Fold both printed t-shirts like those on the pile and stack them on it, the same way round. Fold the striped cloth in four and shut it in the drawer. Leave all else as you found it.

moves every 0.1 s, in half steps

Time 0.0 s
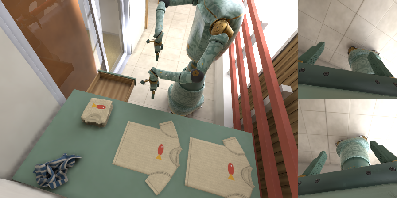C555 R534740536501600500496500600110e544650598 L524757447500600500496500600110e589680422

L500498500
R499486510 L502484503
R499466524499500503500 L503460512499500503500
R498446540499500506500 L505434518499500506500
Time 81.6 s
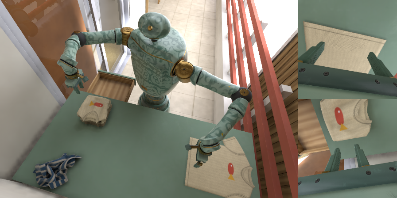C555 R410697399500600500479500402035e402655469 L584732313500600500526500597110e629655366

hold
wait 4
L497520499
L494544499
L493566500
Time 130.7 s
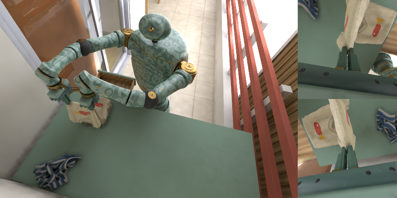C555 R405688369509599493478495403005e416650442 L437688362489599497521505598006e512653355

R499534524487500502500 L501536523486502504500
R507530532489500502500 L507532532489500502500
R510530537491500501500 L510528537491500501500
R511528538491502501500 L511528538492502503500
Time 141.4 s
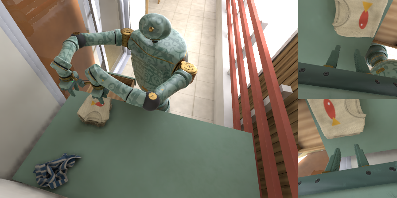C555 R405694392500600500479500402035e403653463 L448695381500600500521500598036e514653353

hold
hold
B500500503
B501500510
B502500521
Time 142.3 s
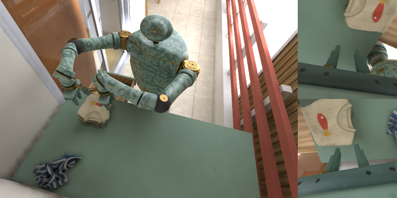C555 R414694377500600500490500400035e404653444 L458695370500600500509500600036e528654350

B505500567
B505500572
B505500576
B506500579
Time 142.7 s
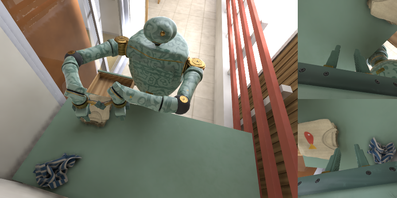C555 R433694352500600500511500401035e410653415 L478695355500600500489500599036e552654350

B506499579
B505499577
B505500574
B505500568
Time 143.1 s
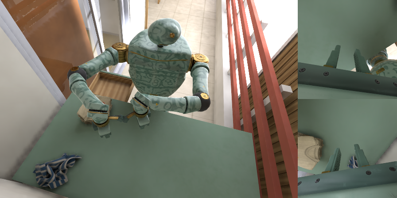C555 R464694328500600500537500407035e423653385 L506695342500600500463500593036e576654355

B505500562
B504500555
B503499545
B502499535
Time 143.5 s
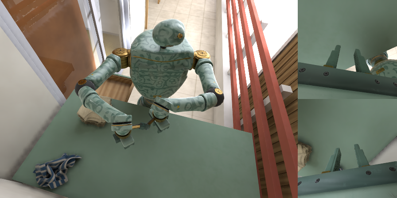C555 R487694316499600500552501414035e437653367 L526695337500600500448500585036e593654362

B502500525
B501500513
hold
hold
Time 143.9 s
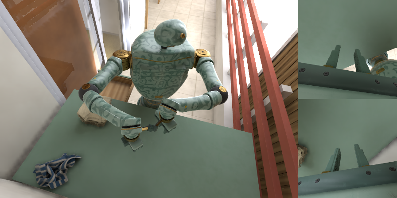C555 R494694314499600500556500417035e441653362 L532695337500600500444500583036e597654365

hold
hold
hold
R486500504500508500526
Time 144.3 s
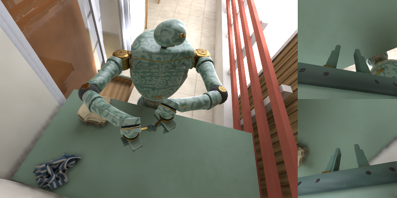C555 R493694314500600500556500417035e441653362 L532695337500600500444500583036e597654365

R471502507499518498500
R458504509499528498500
R449506510499534498500
R446508509501536497500
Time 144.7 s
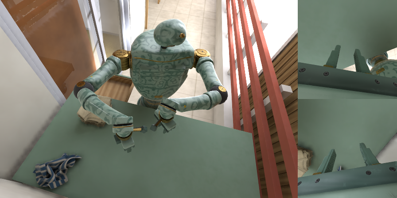C555 R485696315501600499539499408061e434653366 L532695337500600500444500583036e597654365

R444508510501534497500
R446506509499534498500
R446506509499536498500
R446506509502536499500
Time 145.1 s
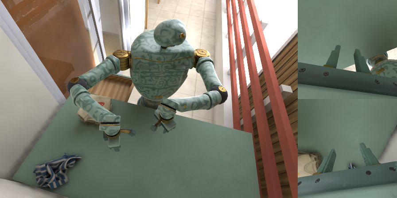C555 R475697317502600499517498401061e425654372 L532695337500600500444500583036e597654365

R446506509502534499500
R447506511499534498500
R446508512499534498500
R446508509501536497500
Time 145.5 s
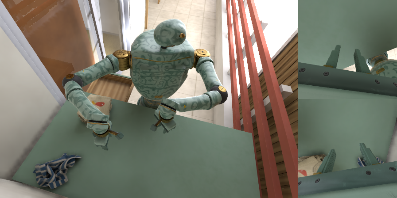C555 R461699319503600498487498401061e417655378 L532695337500600500444500583036e597654365

R446506509501536497500
R446506509499534498500
R446506509499534498500
R446506509499534498500
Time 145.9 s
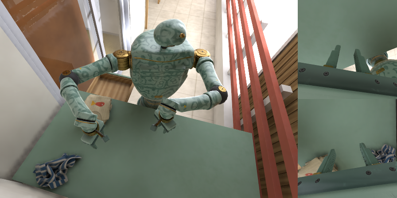C555 R449701321504600497461499408061e411656385 L532695337500600500444500583036e597654365

R446506509500536500500
R446508509500536500500
R446510509501536497500
R448512508501534497500
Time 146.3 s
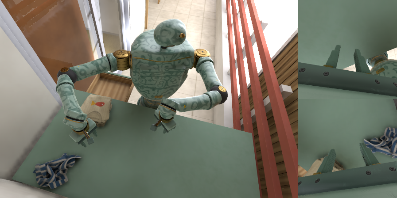C555 R438703323504600496437499422061e407657391 L532695337500600500444500583036e597654365

R449514507499534498500
R449514507499534498500
R451516506499536498500
R453520505497536499500
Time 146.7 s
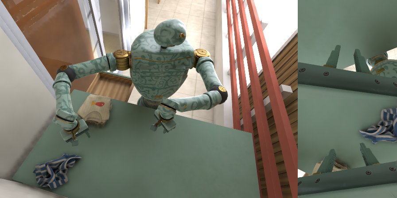C555 R427706324504600494419500441061e403659396 L532695337500600500444500583036e597654365

R453522502497534499500
R453522502497534499500
R455524504497536499500
R456528503497536499500
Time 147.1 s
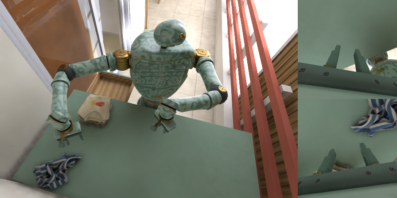C555 R418711324503600492408500461061e401660400 L532695337500600500444500583036e597654365

R457528500497534499500
R458530499497534499500
R458532499496534501500
R457532500496534501500
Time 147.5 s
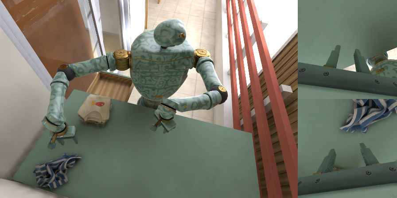C555 R407719324500599489400499490061e400662402 L532695337500600500444500583036e597654365

R458530502497536499500
R460530500497536499500
R461530499496534501500
R467526500497526499500
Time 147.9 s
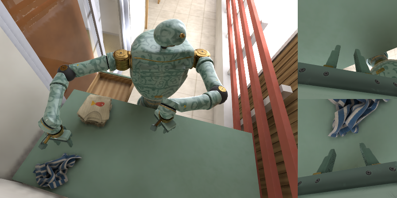C555 R398725324498599487401500517061e400664403 L532695337500600500444500583036e597654365

R476518499497518499500
R488508501498510501500
hold
hold
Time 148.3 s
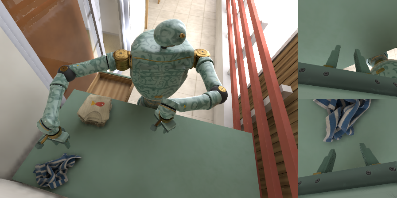C555 R395728324496599487403500526061e400665403 L532695337500600500444500583036e597654365

R500498500500500500500
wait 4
R501498502
hold
R501498502
hold
hold
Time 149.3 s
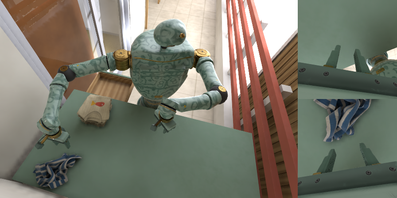C555 R395728324496599487403500526061e400665403 L532695337500600500444500583036e597654365

R496516498502500499493
R491534494506500498500
R484550491509500496493e518508462
R481560489511500498500
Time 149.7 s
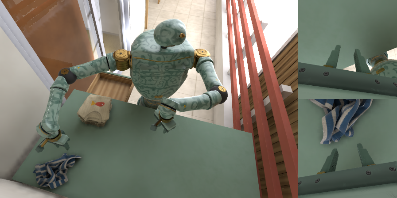C555 R393735323498600491403500526049e402666398 L532695337500600500444500583036e597654365

R480562487511500498493
R481562489511500498500
R484552491508500497500
R489538495506500498500
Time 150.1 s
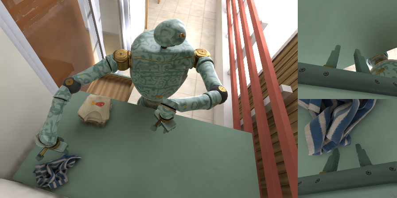C555 R389747320500600498403500526042e409672387 L532695337500600500444500583036e597654365

R493528497
R499526498
R500524500
R501518502
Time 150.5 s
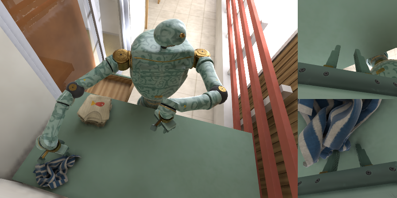C555 R388754320500600500403500526042e413676384 L532695337500600500444500583036e597654365

R499508503
hold
R500500500
hold
R500500500500500500493
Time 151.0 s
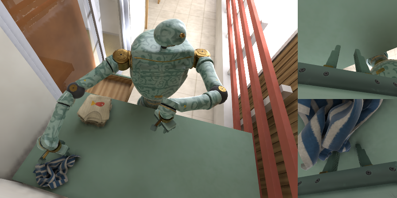C555 R388755320500600500403500526042e413677384 L532695337500600500444500583036e597654365

hold
R500500500500500500493
hold
R500500500500500500493
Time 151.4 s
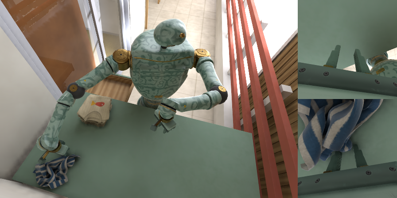C555 R388755320500600500403500526023e414677383 L532695337500600500444500583036e597654365

hold
R500500500500500500493
hold
R500500500500500500494
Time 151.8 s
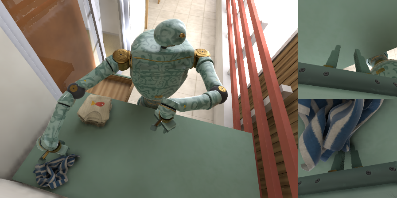C555 R388755320500600500403500526016e414677383 L532695337500600500444500583036e597654365

hold
R501500502498500501496
hold
R499500503500500500497
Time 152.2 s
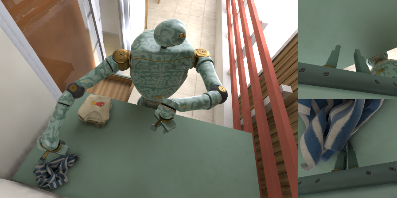C555 R388755320500600500403500526003e413676384 L532695337500600500444500583036e597654365

hold
hold
R500500500
hold
hold
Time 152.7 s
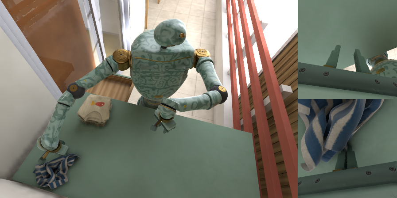C555 R388755320500600500403500526003e414677383 L532695337500600500444500583036e597654365

hold
hold
R497492502494502502500
R497484507486504504500
R496474512479506504500
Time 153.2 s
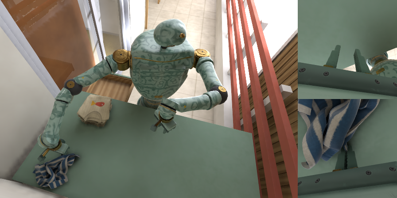C555 R387753320497600494404499528003e410674388 L532695337500600500444500583036e597654365

R497470517476506507500
R495470518474506508500
R495474518474506508500
R494480516474506508500
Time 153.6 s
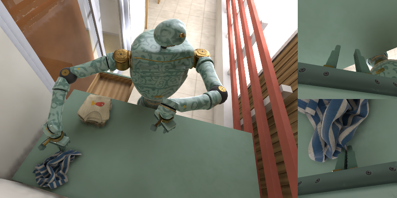C555 R386747324491596475405499533003e400669404 L532695337500600500444500583036e597654365

R493484514472506509500
R492484517473506510500
R491484518475506509500
R491484518475506509500
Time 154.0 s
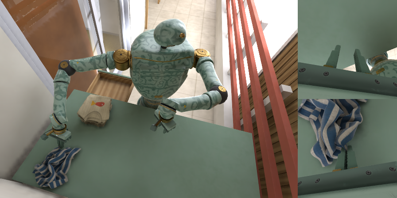C555 R384744327482589457407499537003e396667416 L532695337500600500444500583036e597654365

R492484520475506509500
R490484521475506509500
R490484521475506509500
R492486517478504507500
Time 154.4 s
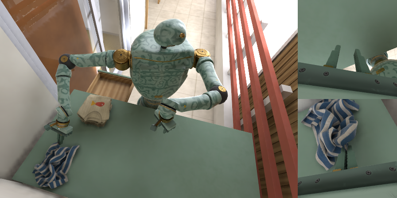C555 R382741332474578443409500541003e394664426 L532695337500600500444500583036e597654365

R495488511484502505500
R499494506492502503500
R499498503
hold
hold
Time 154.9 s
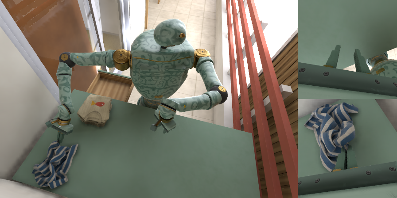C555 R382740333472575439409500542003e394664429 L532695337500600500444500583036e597654365

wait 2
R500494500 L501496502
R500484500e499488503 L499484503e502468506
R501472502498500501500e500472500 L499470503e499444513
R501460504e500458500 L501458504e498434518
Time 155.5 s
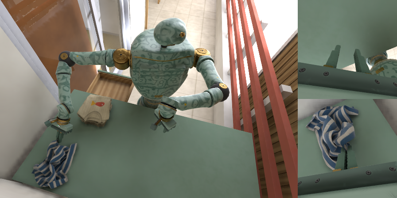C555 R382737333472574439409500542003e394661430 L532691337501600500444500583036e597647366

R499450503e500452500 L501450504e496432519
R500442500e499450503 L501444502e495432518
R500446500e499452503 L500446500e494438516
R501450502e499454503 L500450500e496444515
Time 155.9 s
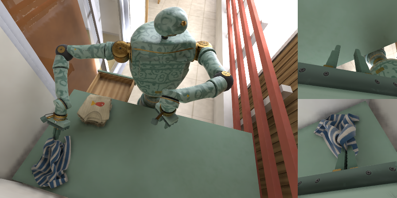C555 R381725333472574439409500542003e394650430 L532679338500600500444500583036e596633370

R501456502e500458500 L501456502e494452513
R500454500e500458500 L500456500e496452512
R500454500e501458502 L502454499e494450513
R501454502e501458502 L502454499e495452511
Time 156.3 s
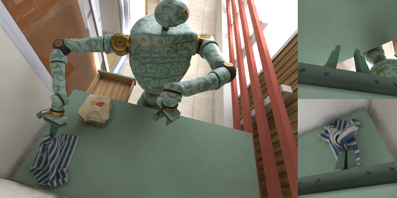C555 R381716333472574439409500542003e394641431 L532671337500600500444500583036e594622373

R501456502e500460500 L501458502e495456511
R500456500e500460500 L501458502e495456511
R500456500e500460500 L500456500e494454509
R500462500e502462499 L500462500e496458508
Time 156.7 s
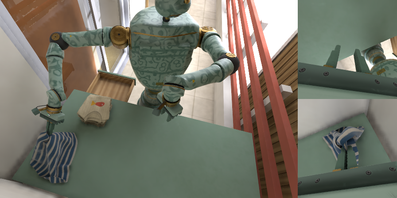C555 R381706333472574439409500542003e394632431 L532660337500600500444500583036e593612375

R501474502e501470497 L500474500e496470505
R501488502 Le499486503
hold
hold
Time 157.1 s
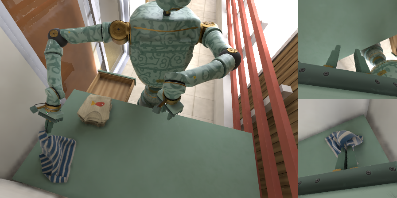C555 R382703333472574439409500542003e394628430 L532657337500600500444500583036e593608376

hold
hold
hold
hold
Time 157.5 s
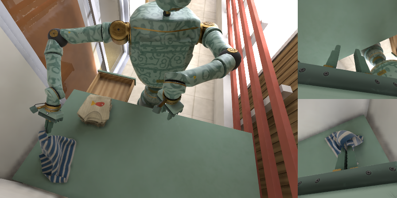C555 R382702333472574439409500542003e394628430 L532657337500600500444500583036e593608376

hold
hold
hold
hold
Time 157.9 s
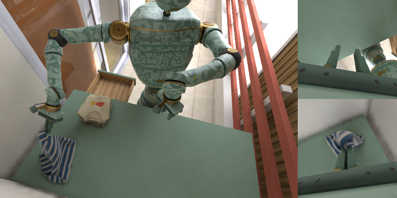C555 R382702333472574439409500542003e394628430 L532657337500600500444500583036e593608376

R506480498502498499500 L510498501499500503530
R513458498 L519498504498500504500
R521438498502496499500 L529498505496500505500
R524426496503492501500 L535498506496500508500
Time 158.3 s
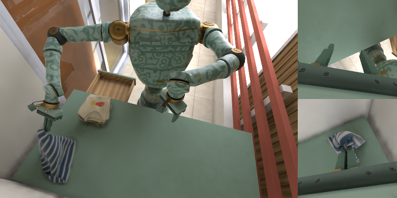C555 R384695332473575439409500541003e394626432 L535657338498600498444500583066e598608376

R526424495504492499500 L537498505496502508500
R526424495503494498500 L537498505496502508500
R526424495502494499500 L537498505496500508500
R526422495502492499500 L537498505496500508500
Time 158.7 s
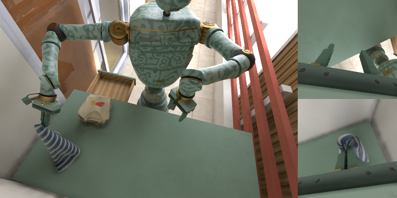C555 R389678331477576440406500535003e394623435 L543657338492600495445500583066e610610378

R527424497502492499500 L536498507496502505500
R527424497503494498500 L536498507496502505500
R530426495504494499500 L536498507496500508500
R536430493503492501500 L537498509496500508500
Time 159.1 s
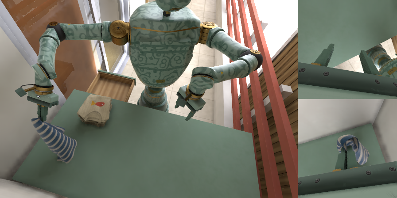C555 R395664330481578440405500531003e394622434 L550657340488599492445500584066e621612381

R543432493502492499500 L538498511496500508500
R548436492503492498500 L538498513496502508500
R552442492504490499500 L535498513496502508500
R559448492504490499500 L535500513497500507500
